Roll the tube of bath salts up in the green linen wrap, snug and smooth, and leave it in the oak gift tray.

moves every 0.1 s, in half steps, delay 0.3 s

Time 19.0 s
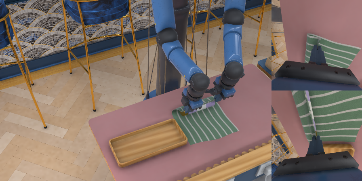C544 R556786506489597524540526412002e534728567 L593785524489596524540526412002e611716588

hold
hold
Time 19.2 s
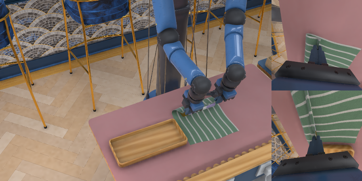C544 R557786506488596525540528413010e535727565 L594786523488596525540527412019e611715587

hold
R501498498497500498513 L500498500498500499511
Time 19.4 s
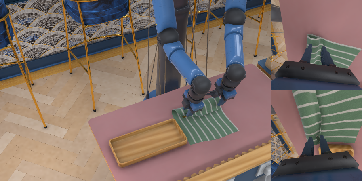C544 R557786506488596525540528413039e535727565 L594786523488596525540527412042e611715587

R504482498485500494500 L503486500488500499500
R507468500474500488509 L510474500478498499508
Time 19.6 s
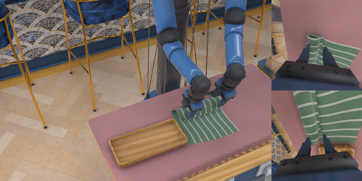C544 R556786506488596525540528413044e535727565 L594786523488596525540527412044e611715587

R510468507469500485500 L516472502475498504500
R512474511469500485506 L519478504477498511506
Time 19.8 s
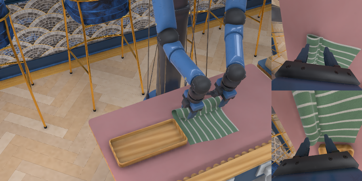C544 R557786505489596524540527412057e534727566 L594786523489596524540527412055e611715587

R513482512468500486500 L524490505481498516500
R515488513468500486507 L525498503484498518505
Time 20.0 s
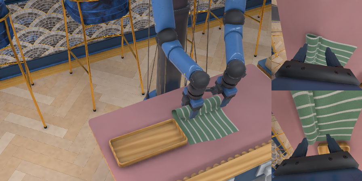C544 R557783505493599515541516410066e532730571 L595783523489598517540520411063e612719592

R516490512469500485500 L526502502486498519500
R513488512467500484505 L526500502485498521505
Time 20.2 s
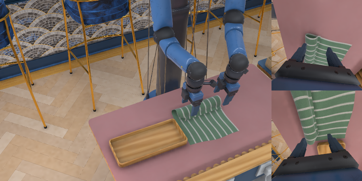C544 R559780506499600503541503409072e530732578 L597780523485599508540513409069e614723598

R513488512467500484500 L525500503485498521500
R515488513469500485504 L525500506485498521505
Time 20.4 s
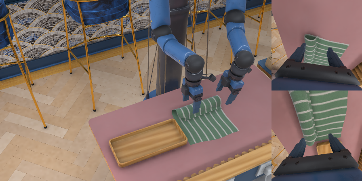C544 R560778508504599490541489410079e527734586 L600780524478598502540510409074e617726603

R515490511468500486500 L525500506485498521500
R514492508468500486500 L526498504485498521505
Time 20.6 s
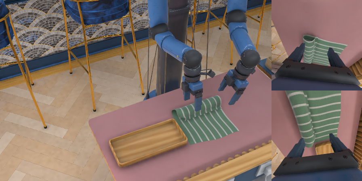C544 R562777509510597478540476412084e524736594 L603780524470595496540508409079e620728606

R515494506467500484500 L528500503485498521500
R514494505467500484504 L526498502485498521505
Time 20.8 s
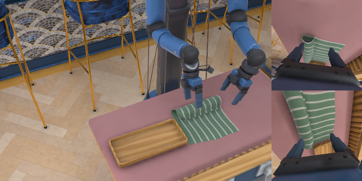C544 R564775511517592463538460417088e519736604 L606780525461591489540506409084e623730612

R514494505468500486500 L525498503486498519500
R515494503468500486500 L524498505484498518500
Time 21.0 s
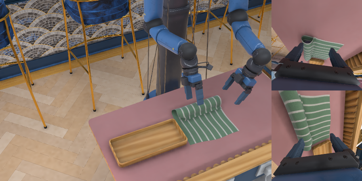C544 R565775511520587455536451421088e518736608 L609780525456588484540504409089e624731613

R513496502467500484500 L516500505
R513496502467500484500 L506500502498500503500
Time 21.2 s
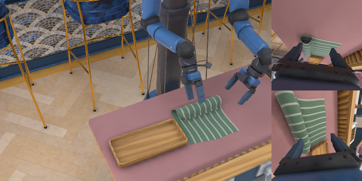C544 R567774512525579445533439428092e514736614 L612780525449583479541502409094e625731616

R513496502466500485500
R512496501468500486500 L498500499
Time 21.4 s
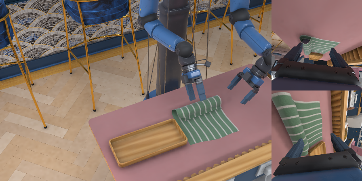C544 R568773512529571435529429436092e511735619 L614780526443578474541500409094e627732618

R512496501471500486500
R510496503472500487500
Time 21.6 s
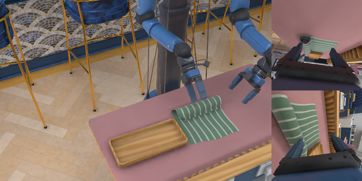C544 R570773512533560427525420445092e508734622 L615780526442577473541499409094e627732618

R512496504480498490500
R508496503491498496500
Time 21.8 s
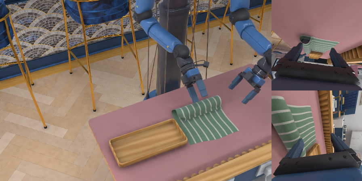C544 R571772512535549420520413456092e505733624 L615780526442577473541500409094e627732618

hold
hold
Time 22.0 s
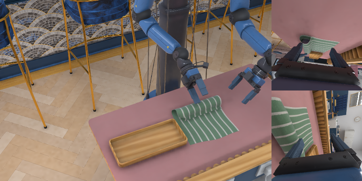C544 R572772513537538416516408465092e504732625 L615780526442577473541500409094e627732618

hold
hold
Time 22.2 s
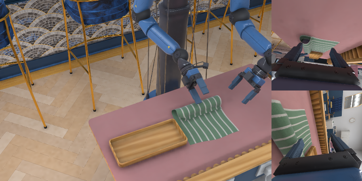C544 R573772513539534414515406469092e503732625 L615780526442577473541500409094e627732618

R496516505
R495530511
R490520520501500498500
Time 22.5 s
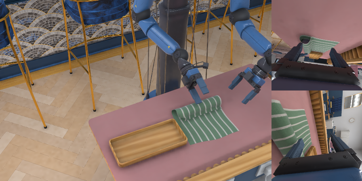C544 R573772513539534414515406469092e503732625 L615780526442577473541500409094e627732618

R485504531
R482504539500500500503
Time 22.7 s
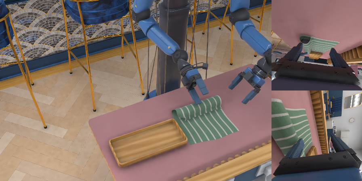C544 R573774514539534414515406469092e503732625 L615780526442577473541500409094e627732618

R485506534
R499504502
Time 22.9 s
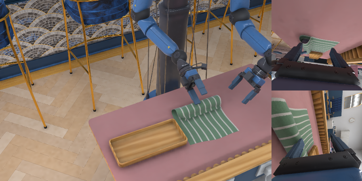C544 R572775516539534414514406469091e502732626 L615780526442577473541500409094e627732618

R514502468
R522506449
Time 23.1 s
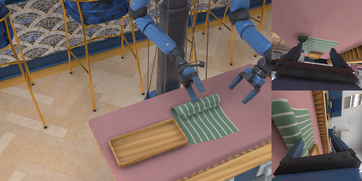C544 R570775520539534414514406470091e499730628 L615780526442577473541500409094e627732618

R523512448
R523514448
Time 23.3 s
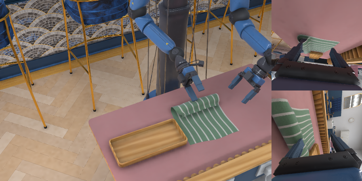C544 R570775520539533414514406470092e498730629 L615780526442577473541499409094e627732618

R522512449
R521512451
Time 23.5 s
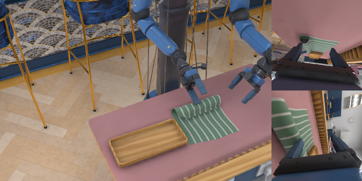C544 R573775514539533414514406470092e502732626 L615780526442577473541499409094e627732618

R521512451
R522514449
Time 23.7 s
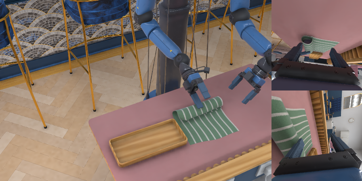C544 R576776508539533414514406470092e506734622 L615780526442577473541500409094e627732618

R520516448
R522514446
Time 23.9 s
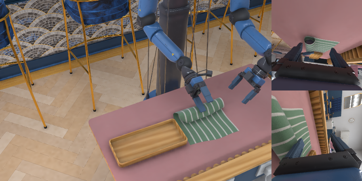C544 R578776503539533414514406470092e510735617 L615780526442577473541499409094e627732618

R522512449
R521512451
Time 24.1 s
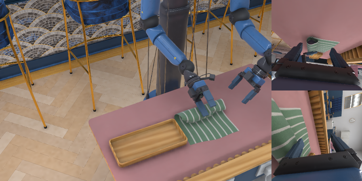C544 R581778497539533414514406470093e514736613 L615780526442577473541499409094e627732618

R519514450
R520512448
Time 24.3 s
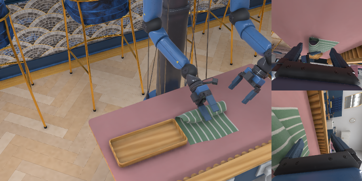C544 R583779492539534414514406469092e517736607 L615780526442577473541500409094e627732618

R520512448
R522512449
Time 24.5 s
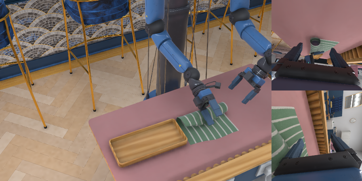C544 R586780486539534414514406469093e520736602 L615780526442577473541500409094e627732618

R520510452
R508506471
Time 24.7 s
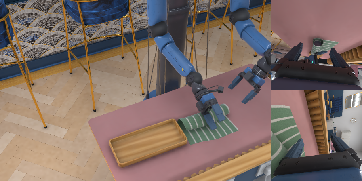C544 R588781481539534414514406469092e524736597 L615780526442577473541500409094e627732618

R499500492
R491478509
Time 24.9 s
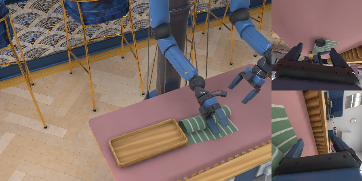C544 R591782475539534415514406469092e528735591 L615780526442577473541500409094e627732618

R484458525
R474452550
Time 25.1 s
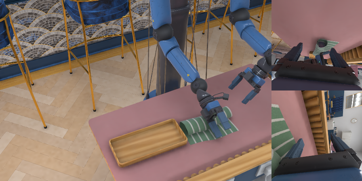C544 R592783473539535415514406468093e530734587 L615780526442577473541500409094e627732618

R464458573
R462462583
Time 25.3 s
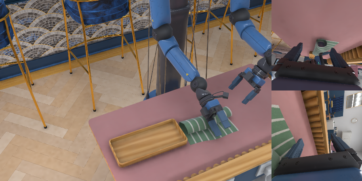C544 R591780474539535415514406468094e529735588 L615780526442577473541500409094e627732618

R464468577
R478480548
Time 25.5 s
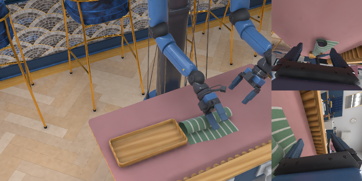C544 R588775481539534415514406469094e525736595 L615780526442577473541500409094e627732618

hold
hold
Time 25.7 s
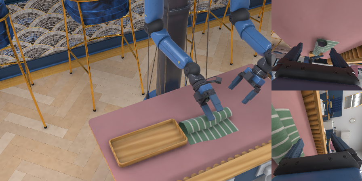C544 R584771490539534414514406469094e519737604 L615780526442577473541500409094e627732618

hold
hold
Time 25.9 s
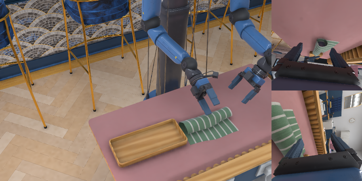C544 R582769495539534414514406469094e515736610 L615780526442577473541499409094e627732618

hold
R486514529
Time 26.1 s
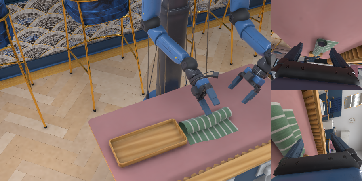C544 R582770494539534414514406469094e515736610 L615780526442577473541500409094e627732618

R476530554502500501500
R483532537
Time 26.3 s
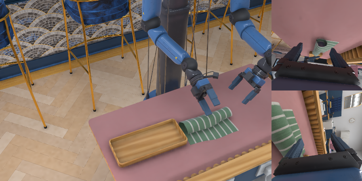C544 R582770494539534414514406469094e515736610 L615780526442577473541500409094e627732618

R498526503
R513512472
